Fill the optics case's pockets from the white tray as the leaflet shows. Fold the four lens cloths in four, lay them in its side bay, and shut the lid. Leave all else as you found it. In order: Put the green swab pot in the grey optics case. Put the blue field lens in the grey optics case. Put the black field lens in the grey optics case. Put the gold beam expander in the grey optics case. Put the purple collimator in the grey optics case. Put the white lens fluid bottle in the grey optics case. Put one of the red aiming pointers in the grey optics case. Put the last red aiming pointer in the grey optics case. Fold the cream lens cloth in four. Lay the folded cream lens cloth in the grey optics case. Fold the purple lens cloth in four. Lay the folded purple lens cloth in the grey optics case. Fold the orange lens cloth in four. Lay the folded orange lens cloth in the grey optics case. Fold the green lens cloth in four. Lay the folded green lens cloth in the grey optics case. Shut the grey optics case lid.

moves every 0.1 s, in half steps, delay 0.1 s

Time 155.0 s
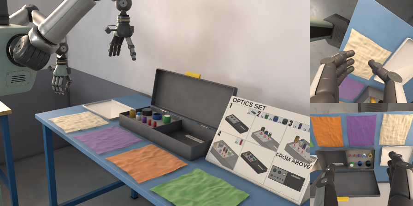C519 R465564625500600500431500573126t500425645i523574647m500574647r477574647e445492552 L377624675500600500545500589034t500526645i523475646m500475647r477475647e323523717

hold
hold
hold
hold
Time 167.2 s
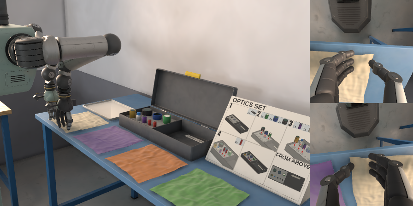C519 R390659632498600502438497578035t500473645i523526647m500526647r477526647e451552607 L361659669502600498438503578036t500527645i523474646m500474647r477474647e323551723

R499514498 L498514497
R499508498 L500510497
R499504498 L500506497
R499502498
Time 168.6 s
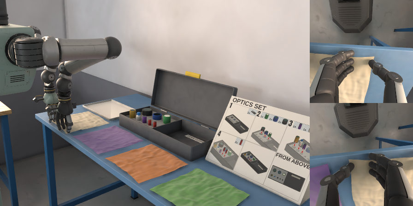C519 R390662632498600503437496578035t500473644i523526647m500526647r477526647e451555607 L361662669503600497438504578035t500527645i523474646m500474647r477474647e322554723

R499506498495500496500t500500501i500498500m500498500r500498500 L500506497506500505500t500500501i500501500m500502500r500502500
R498504501t500502500 Lt500498500
R498504501t500507498i500496499m500495499r500495499 L501504494t500494498i500503499m500504499r500504499
R497504500t500516495i500492498m500491498r500492498 L501504494t500497500i500502500m500503500r500503500
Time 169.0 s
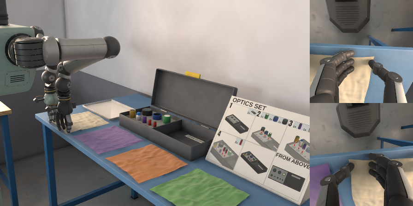C519 R390662632499600501437499578033t500474645i523525647m500525647r477525647e450555609 L361662668500600500438500578034t500527645i523475646m500475647r477475647e327554722

R497504500t500522492i500488497m500487497r500488497 L501504494t500495499m500503499r500503499
R497502500t500522491i500487496m500486496r500486496 L501502494t500487496i500507498m500508498r500508498
R497502500t500513495i500491498m500488497r500490498 L501502494t500477491i500513496m500513496r500513496
Rt500488507i500505503m500504503r500505503 L502502496t500476490i500514496m500514496r500514496
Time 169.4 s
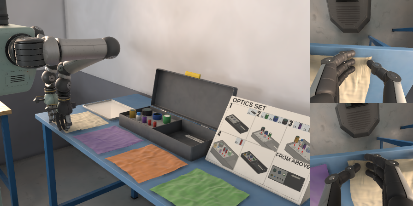C519 R389663633499600501437499578000t500495637i523512643m500513644r477512643e449555609 L362662668501600499438501578019t500517642i523480645m500481645r477481645e327554721

R498498501t500487508i500506503m500506503r500506503 L502500496t500482492i500511497m500511497r500511497
R497498502t500492505i500503502m500504502r500504502 L502498493t500490497i500508499m500508499r500508499
Rt500496503i500500501m500502502r500502502 Lt500494499
R496502501t500498501i500501500m500501501r500502501 L502498496t500496500
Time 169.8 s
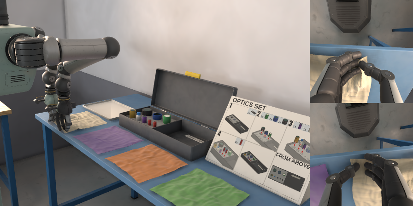C519 R389662634499600501437499578010t500487643i523516646m500515645r477515645e449555610 L362663667501600499438501578000t500502637i523492642m500487644r477493642e328554721

R496502501t500506498i500496499m500497499r500497499 L502500496i500502501m500509498r500502501
R496502501t500515493i500491497m500492497r500492497 L502500496t500497500
R497502502t500522489i500487496m500489496r500488496 L502500496t500495498i500502500m500510497r500502500
Rt500519490i500489496m500489496r500489496 L502500493i500502500m500511497r500502500
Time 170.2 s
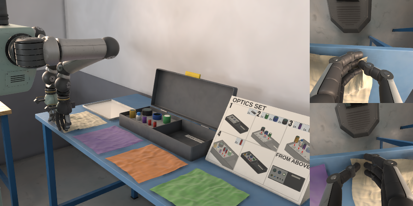C519 R389663634499600501437499578003t500491642i523513645m500512645r477512645e448555610 L363662666501600499438501578000t500502638i523495643m500487645r477496643e329554721

R497498500t500512494m500491497r500493498 L502500493t500492496i500503499m500513496r500504499
R497500500t500489507i500507504m500503502r500508504 Lt500488494i500505498m500515495r500506498
R497500502t500491507i500505505m500499502r500506505 L501502494t500487493i500505498m500515494
Rt500494505i500503504r500503504 Lt500486492m500516494r500504498
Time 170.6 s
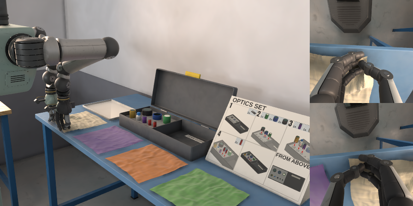C519 R388663635499600501437499578000t500496641i523506644m500511645r477506644e448555611 L363662666501600499438501578000t500501639i523499642m500488646r477500642e330555721

Rt500500502i500498501m500498501 L500502497i500503500m500517494r500503499
Rt500502502i500496501m500497501r500497501 Li500502500r500503499
Ri500495500m500496500r500496500 Lt500487492
Rt500503501i500495500m500495500r500496500 Lt500486492i500502499m500518493
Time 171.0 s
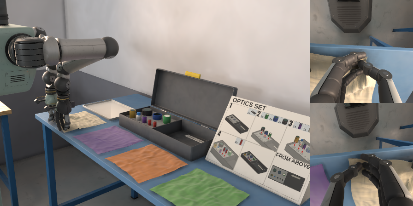C519 R388662635499600501437499578000t500494644i523506647m500509647r477506647e448555611 L363662665501600499438501578000t500500639i523502641m500488646r477503641e330555721

Rt500504500i500495500m500494500r500495500 Lr500502499
Rm500494500
Rm500493499
Rt500504498i500497499m500495498 Lm500519493r500502499
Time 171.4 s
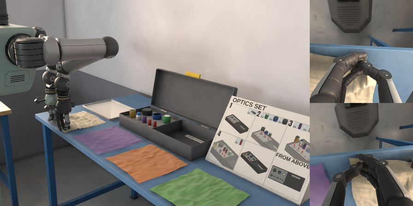C519 R388662635499600501437498578000t500495646i523500647m500508648r477501647e448555611 L363662665501600499438501578000t500500639i523504640m500487647r477503641e330555721

R500504497t500515492i500493496m500490495r500493497 L499500498
R500502497t500519489i500491495m500488494r500492495 L499498498
R500498497t500508495i500503499m500496497r500502499 L499494498t500486491
R499494496t500485500i500520503m500510499r500520503 L499490498i500501500
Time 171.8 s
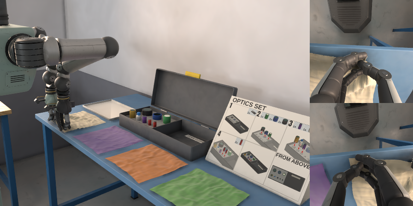C519 R388662635499600501437499578000t500498644i523494643m500510648r477495643e448555611 L363662666501600499438501578000t500499639i523504640m500487647r477504641e330554721

R499492496t500470501i500535503m500516499r500534503 L499488498m500521492r500502500
R499490498i500528502m500521499r500528502 L499488498
R499490498t500478500i500518500r500518500 L499488498t500487492i500501500
R500492500i500512500m500510500r500511500 L500488500
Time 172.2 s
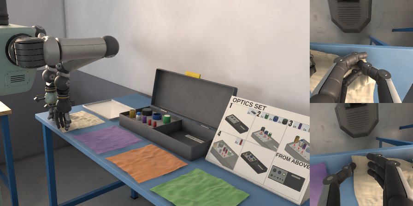C519 R388660635499600501437499578039t500472645i523526647m500529647r477527647e448554611 L363659666501600499438501578000t500498639i523505640m500486648r477505641e329552721

R500494503t500493500 L498488501t500487492m500522491r500501499
R501496504m500502500 L498488501t500487492i500501500r500502499
R499498506499500498500i500502500 L498488504e497488500
R499498506 L498490504e497488500
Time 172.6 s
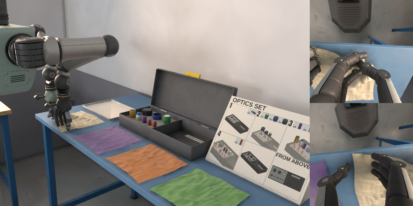C519 R388659637499600501437499578049t500466645i523533647m500533647r477532647e447553612 L363657667501600500438501578000t500497639i523506640m500486648r477507640e328550721

R499498506 L497490502t500486491i500501500m500523491
R499498506 L498488501
R499498506 L500490500
L500494500t500488492i500501500m500524490r500501500
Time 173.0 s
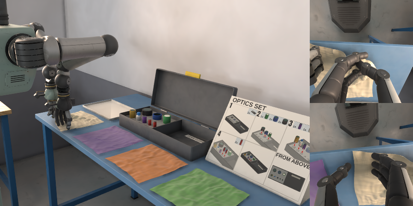C519 R388659638500600500437500578050t500465645i523533647m500533647r477533647e447553612 L363655668501600499438501578000t500495638i523506640m500485649r477507640e327548721

R500500500
hold
Lt500488492r500501500
Li500501500
Lm500525490
R494500499
R488500501 Lt500487492
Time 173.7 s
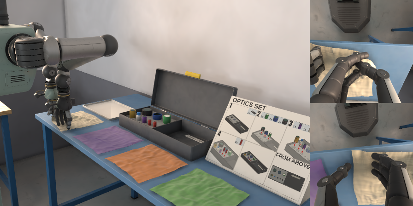C519 R388659639500600500437500578050t500465645i523533647m500533647r477533647e446553613 L363655668500600499438501578000t500495638i523508641m500486649r477509640e327548721

R481500505e483500518 Lm500525489r500501500
R478500507e480500520 Li500501500
R482504506 Lm500526489
R491510502 Lt500486491r500501500
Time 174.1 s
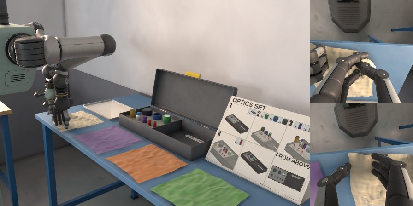C519 R384659640500600500437500578050t500465645i523533647m500533647r477533647e443553616 L363655668500600499438501578000t500495639i523508641m500485650r477509640e327548721

R496512498500500500500 Lm500527489
R499512496 Li500501499
R500510497 Lt500486490i500502499m500528488r500502499
R499506498 Lt500485490
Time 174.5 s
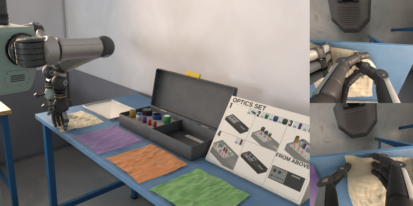C519 R383662640500600500437500578050t500465645i523533647m500533646r477532646e442555617 L363655668500600499438501578000t500495640i523509640m500485650r477510640e327548721

R500506497r500501500 Lm500529488
Li500501500
Lt500484489i500501500r500501500
Lm500530487r500502500
